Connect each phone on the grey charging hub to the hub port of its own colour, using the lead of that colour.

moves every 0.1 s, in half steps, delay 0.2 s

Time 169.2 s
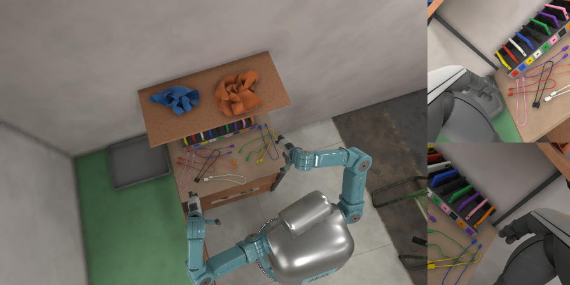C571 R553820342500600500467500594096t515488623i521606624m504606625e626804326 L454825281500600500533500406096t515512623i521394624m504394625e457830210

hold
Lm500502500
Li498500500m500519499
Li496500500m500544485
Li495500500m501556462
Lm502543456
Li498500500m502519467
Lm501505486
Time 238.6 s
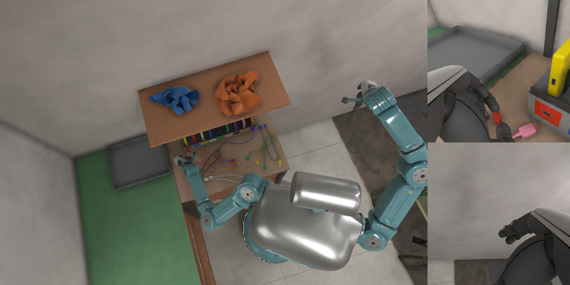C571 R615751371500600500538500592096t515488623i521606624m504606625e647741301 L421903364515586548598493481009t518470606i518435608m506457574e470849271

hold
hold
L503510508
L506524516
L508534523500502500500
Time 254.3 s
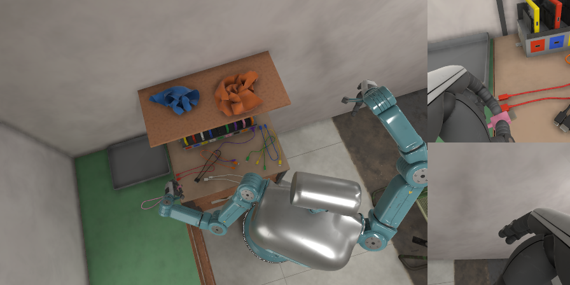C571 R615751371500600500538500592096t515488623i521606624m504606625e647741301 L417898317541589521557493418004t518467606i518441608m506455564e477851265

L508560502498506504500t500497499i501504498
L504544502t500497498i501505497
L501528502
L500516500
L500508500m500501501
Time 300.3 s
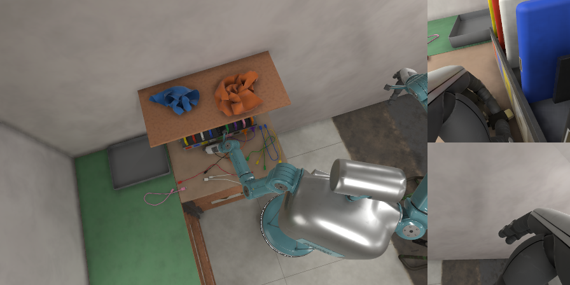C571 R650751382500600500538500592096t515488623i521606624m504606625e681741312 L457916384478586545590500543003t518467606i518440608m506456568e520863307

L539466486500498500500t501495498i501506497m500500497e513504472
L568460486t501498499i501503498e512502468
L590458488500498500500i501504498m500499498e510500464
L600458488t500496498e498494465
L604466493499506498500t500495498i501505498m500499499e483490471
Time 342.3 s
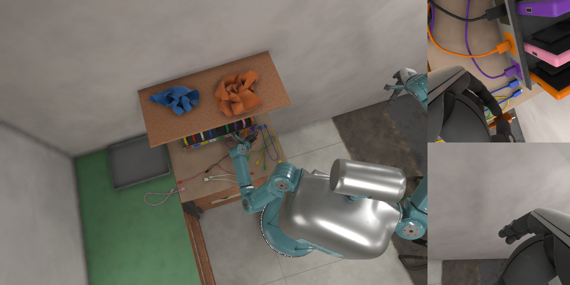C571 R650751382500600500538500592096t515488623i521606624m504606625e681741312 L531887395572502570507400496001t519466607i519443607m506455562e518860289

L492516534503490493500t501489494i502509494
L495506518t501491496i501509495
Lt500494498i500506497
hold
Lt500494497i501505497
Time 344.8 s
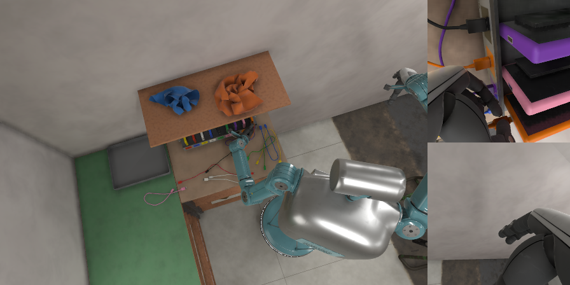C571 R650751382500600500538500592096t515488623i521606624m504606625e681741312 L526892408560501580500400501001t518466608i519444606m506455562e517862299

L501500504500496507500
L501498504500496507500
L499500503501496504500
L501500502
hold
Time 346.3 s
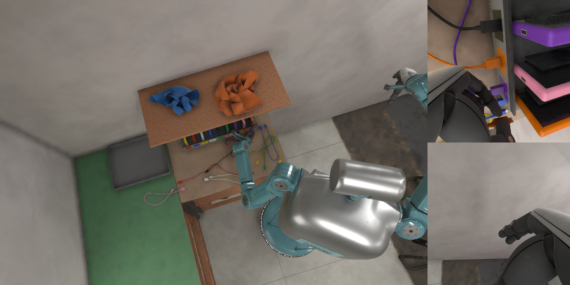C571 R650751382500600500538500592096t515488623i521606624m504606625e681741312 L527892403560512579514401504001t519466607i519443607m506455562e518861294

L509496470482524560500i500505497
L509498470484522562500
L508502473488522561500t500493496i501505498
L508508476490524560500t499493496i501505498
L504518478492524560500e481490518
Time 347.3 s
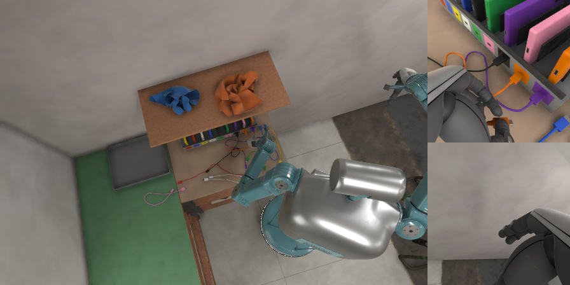C571 R650751382500600500538500592096t515488623i521606624m504606625e681741312 L530900388525583549596474496001t517465607i519443608m506455562e506855300

L499544488503512534500t501490495i501509495
L496550491503506515500t501489494i502510494
L497546495501502504500t501490495i502509495e506502498
L498536497t501494497i501506497e504502502
L498524501
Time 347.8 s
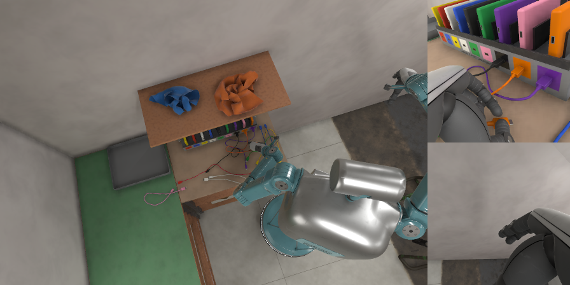C571 R650751382500600500538500592096t515488623i521606624m504606625e681741312 L529911385507587549599500486001t518465607i518443608m506455562e508857300

L500514500
L500506500
L500504500500500500500t500493496
Lt501492496i502508496
Lt500494497i501506497
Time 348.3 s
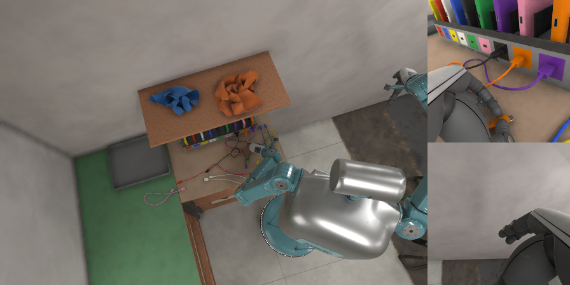C571 R650751382500600500538500592096t515488623i521606624m504606625e681741312 L528915385507587550599500486001t518465607i518443608m506455562e508857300

Lt501492496i502507496
Lt500494497i500505497
Lt500497499i500502499
Lt500501500i499500500
Li500499500
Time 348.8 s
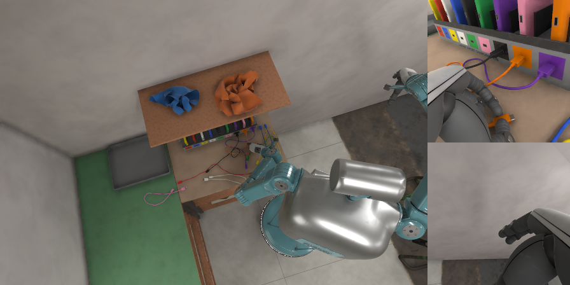C571 R650751382500600500538500592096t515488623i521606624m504606625e681741312 L528915385507587550599500486001t518465607i518442608m506455562e509857300

Lt500503500i500498500
Lt500503500i500497500
Lt500504501i500496500
Lt500502500i500496500m500501505
Lm500501506
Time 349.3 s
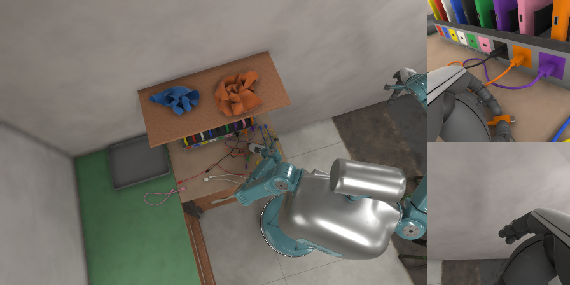C571 R650751382500600500538500592096t515488623i521606624m504606625e681741312 L528915385507587549599500486005t518468606i518440608m506455562e509857300

Lm500500506
Lm500500506
L499494496i499500500m500501505
L499484491m500501505
L498474487
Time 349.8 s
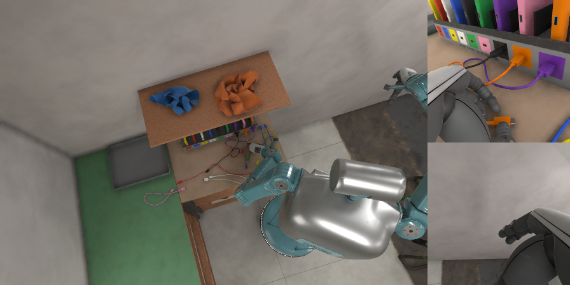C571 R650751382500600500538500592096t515488623i521606624m504606625e681741312 L528915385507587549599500486008t518469607i518437608m506456571e509857300

L497466481
L497468481t499500500
L499474484
L499484491e489492498
hold
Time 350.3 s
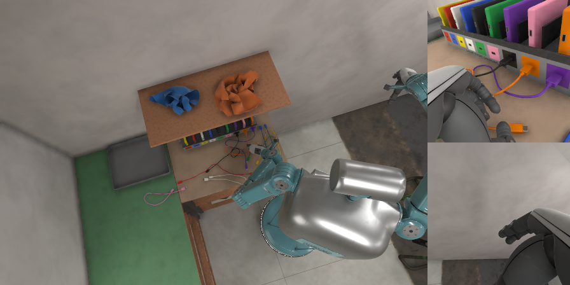C571 R650751382500600500538500592096t515488623i521606624m504606625e681741312 L528908381507587549599500486007t518469606i518437608m506457574e506855297

hold
hold
hold
L500502500500508500500t500499500i500501500
L499506503500518500500t501497499i501503499m500500499
L496508505500528500500t500499500i500501500m499500500
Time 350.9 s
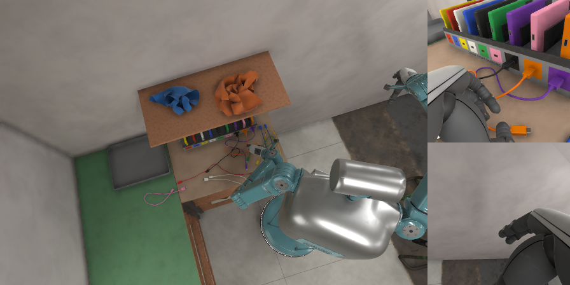C571 R650751382500600500538500592096t515488623i521606624m504606625e681741312 L528906380507587550599500486007t517469606i518437608m506457574e505854296

L494510506500532500500t500498499i500502499m500500499
L497510507500534500500t500501500i499500500m500500501
L497510507500536500500e456460510
L499512506500534500500e460460515
L499514506500528500500
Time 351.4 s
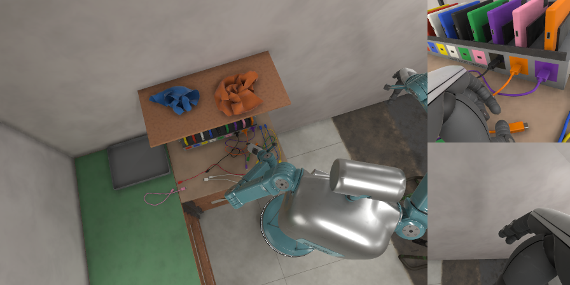C571 R650751382500600500538500592096t515488623i521606624m504606625e681741312 L528909381518587546593500463004t518467606i518439608m506457574e497847296

L501516509500518500500
L504518509
L508520512500502500500
L508520512
L507518510
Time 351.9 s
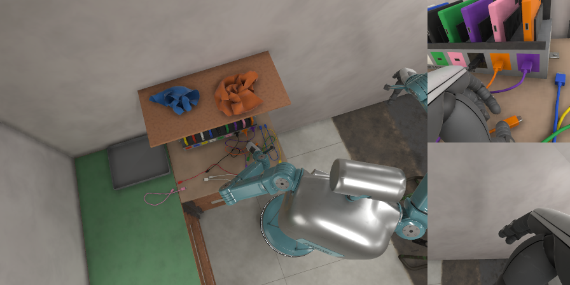C571 R650751382500600500538500592096t515488623i521606624m504606625e681741312 L528912383527587542583500444005t518468606i518438608m506457574e491842299

L504514507t500498500i500503500
L502508503t500495500i501505500
L500506500
L500508500i501505500
Lt500500499i500501499m500500499
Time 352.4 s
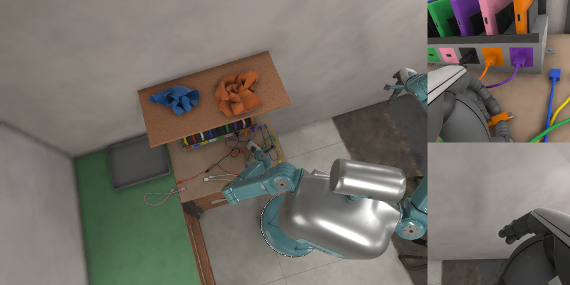C571 R650751382500600500538500592096t515488623i521606624m504606625e681741312 L529916385527587542583501444003t518467606i518440608m506457574e494845301

Lt500497498i500504497m500500497
Lt500494497i501506496
Lt500493497m500500497
Li501507497m500500497
L501506497t500492497i501508497m500500497
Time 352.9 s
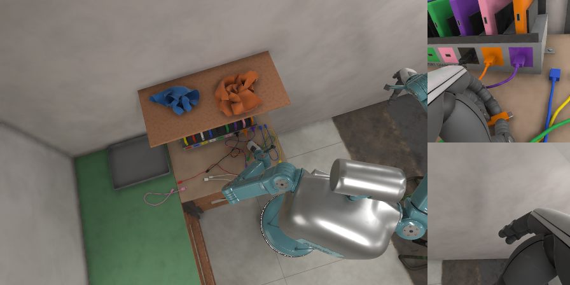C571 R650751382500600500538500592096t515488623i521606624m504606625e681741312 L529916385527587542583501444001t518466605i519442607m506457572e494845301

Lm500500497
hold
L501504497499500498500m500500497
hold
L501500497m500500497
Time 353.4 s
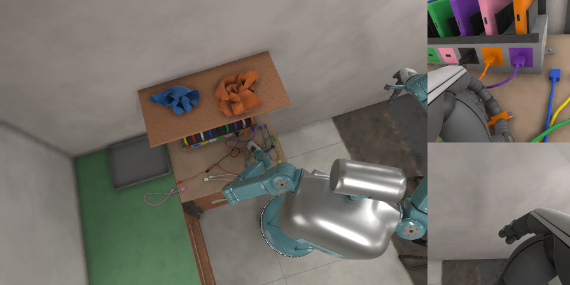C571 R650751382500600500538500592096t515488623i521606624m504606625e681741312 L529916385527587542583501444001t518465606i518442607m506456568e494845301

L501498497
L501494497m500499498
L500488500t500495498i501505497m500499498
L500486500t500498499i501503498
hold
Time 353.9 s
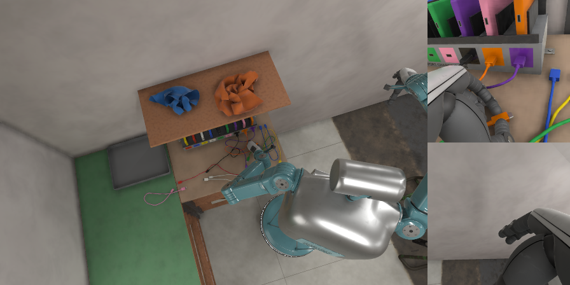C571 R650751382500600500538500592096t515488623i521606624m504606625e681741312 L529915385528587541583500444001t518465606i518442608m506456564e493845301

hold
hold
L500488500493492490500e489490509
L501474497487484480500e483482514
L501458494479474466500e477476513
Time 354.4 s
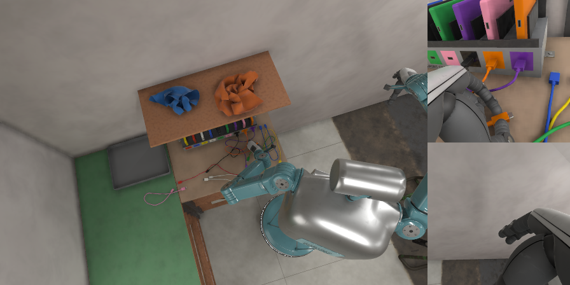C571 R650751382500600500538500592096t515488623i521606624m504606625e681741312 L529913385529587541584497446001t518465606i519442608m506455563e492844301

L503450493475466456500e477472508
L504444492475464449500t500497499i500504498e478470503
L506444494477464448500t501496499e481474493
L501452502482462447500t501495498i501505497e491484489
L498462516485462445500t501494497i501506497e498494489
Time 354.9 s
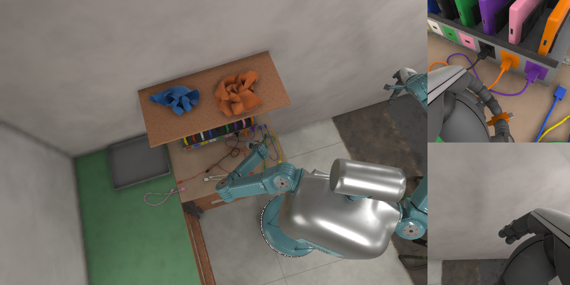C571 R650751382500600500538500592096t515488623i521606624m504606625e681741312 L531900383551578536586455476001t518466606i518442608m506455563e486837302

L493480533489460445500i501505497e506508494
L491494547494460444500i501506497
L489500556498462443500t501493497i501507496
L487500557501462444500i502508496
L488500554504464449500
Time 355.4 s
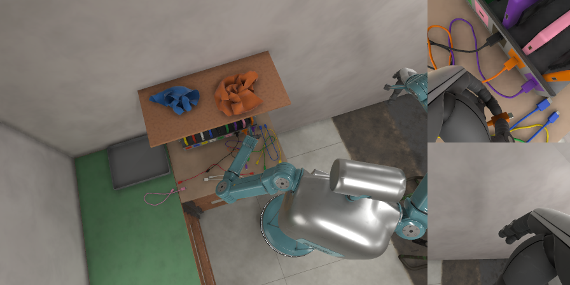C571 R650751382500600500538500592096t515488623i521606624m504606625e681741312 L530894391568554550560420505001t518465606i518442608m506455563e487838301

L489500548505470458500t501492497
L493500536505482475500t501491496
L494500523502492489500
L498500511t501493497i500507496
Lt501496498i500505497
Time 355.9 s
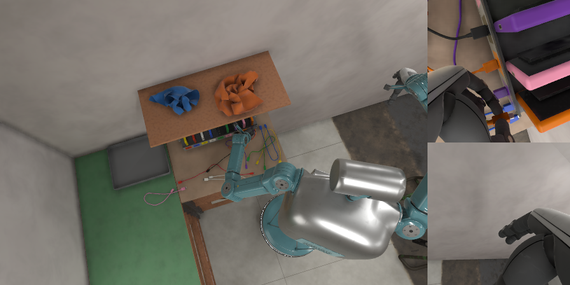C571 R650751382500600500538500592096t515488623i521606624m504606625e681741312 L527893405568527568525404513001t518465606i520443608m506455563e494846303

Lt501497499i500504498
hold
hold
L498500504504496499500t500494497i501506497m500500501
L496500505508494497500t500492496i501508496
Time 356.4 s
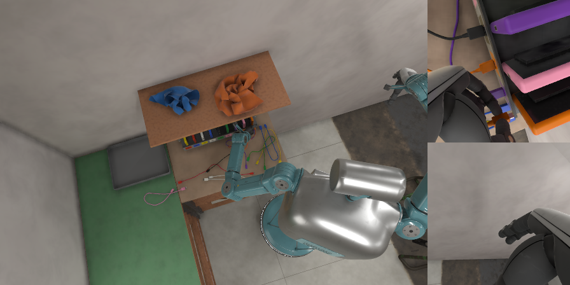C571 R650751382500600500538500592096t515488623i521606624m504606625e681741312 L527893405568527568525404513001t519465606i519443608m506455563e494846303

L497498507508496497500
L497500507504496499500m500499499
L497500509502498499500
L498500508499498498500
L498498508497500499500
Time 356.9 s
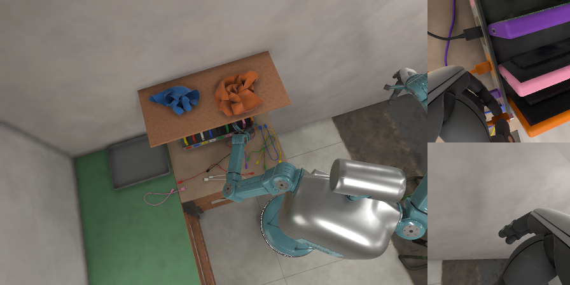C571 R650751382500600500538500592096t515488623i521606624m504606625e681741312 L526892407566522572523403509001t518465606i518443608m506455563e496847302

L497498509494498499500
L497498509t502490495i502510494
L498498511497498499500t503488494i503512493
Lt503486493i503513492
Lt503485493i501515491
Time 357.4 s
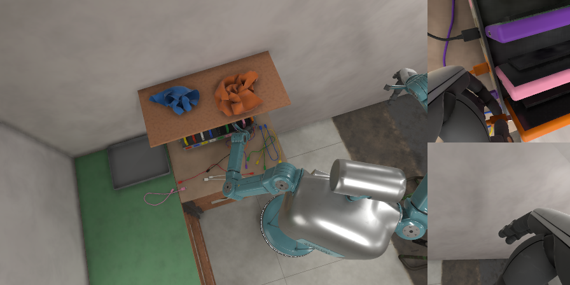C571 R650751382500600500538500592096t515488623i521606624m504606625e681741312 L526892408565524572522403513001t517465605i520443608m506455563e495847305

Lt504483491i499516489
hold
Lt505483490
hold
Lt503482490
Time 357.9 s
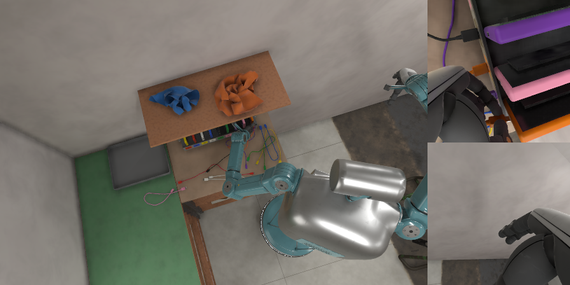C571 R650751382500600500538500592096t515488623i521606624m504606625e681741312 L526892408565524572522403513001t517465606i518442608m506455563e495847305

hold
Lt501485492i503515491
Lt500489495i502511494m500500499
L499500498t500491496i502509495
L500500493
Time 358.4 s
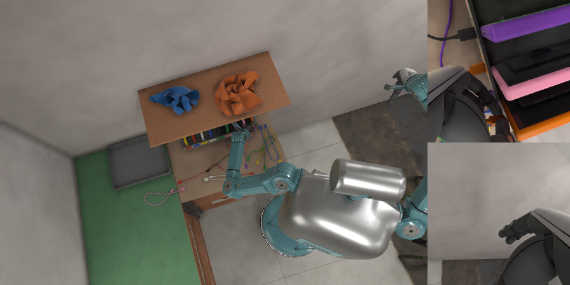C571 R650751382500600500538500592096t515488623i521606624m504606625e681741312 L526892409565524572522403513001t518465606i519443609m506455563e495847306

L502500489499500498500
L503502486501496497500
L504502488504488495500
L503502491507476493500
L504500495511468491500
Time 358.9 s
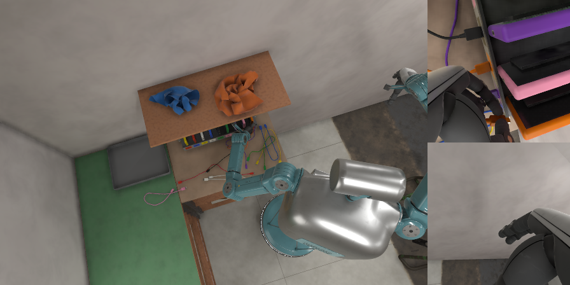C571 R650751382500600500538500592096t515488623i521606624m504606625e681741312 L526892407564523574520403513001t518465607i519443609m506455562e495847304

L504502495511464491500e548532460
L504502495511464491500
L505500497513464491500e584544463
L503500498513468494500e595546470
L502502499509478496500
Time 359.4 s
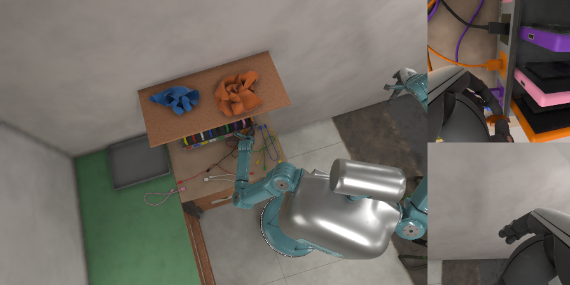C571 R650751382500600500538500592096t515488623i521606624m504606625e681741312 L526892406541512591509401508001t517465607i519443609m506455562e506855294

L499502503503488498500
hold
L500500500500498500500
hold
hold
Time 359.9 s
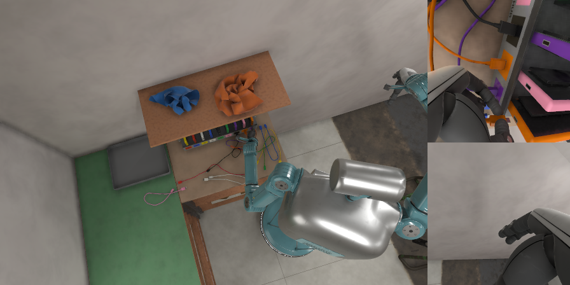C571 R650751382500600500538500592096t515488623i521606624m504606625e681741312 L526892406528506596506400504001t517465607i519443609m506455562e520861290

L496500505497498488500
L495500511492498477500
L496498508493498483500
L498498504
hold
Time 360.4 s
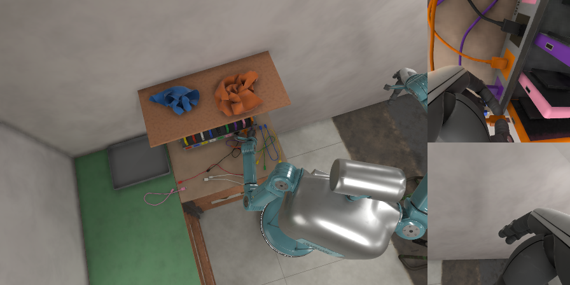C571 R650751382500600500538500592096t515488623i521606624m504606625e681741312 L525892408527506596496400507001t517465607i519443609m506455562e519861291

hold
hold
L500500500501500497500
L500500500501500494500
L499502503
L499500506501500497500
